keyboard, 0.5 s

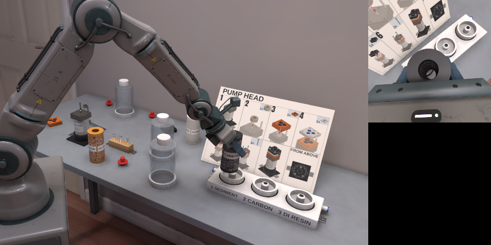R 193 518 900, 60 75 27, 42 -1 -91, 58. Base. Camera 1497, 2 44 90, 100 -6 0

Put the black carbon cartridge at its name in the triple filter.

> d5 f5 s5 q1 j1 x10
